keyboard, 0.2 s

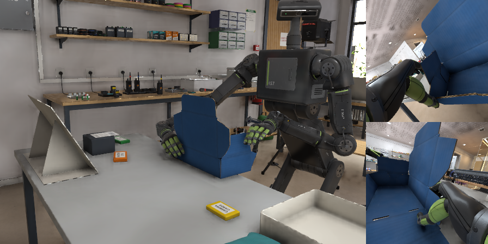R 3 394 1262, 51 67 -54, -16 -54 -83, 56, tips 20 14 121, 21 84 126, 4 84 125, -12 85 122, -28 87 109. L 264 328 1139, -38 76 -53, 42 65 63, 95, tips 14 9 124, 21 -100 126, 4 -102 126, -12 -102 122, -28 -101 104. Base. Camera 1202, 0 20 98, 100 -1 0

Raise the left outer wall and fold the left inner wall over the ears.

R> z12 L> a13 r3 s9 i2 l1 x28 thumb 1 -24 3 index 0 10 2 middle 0 3 0 ring 0 3 0 little 0 3 2
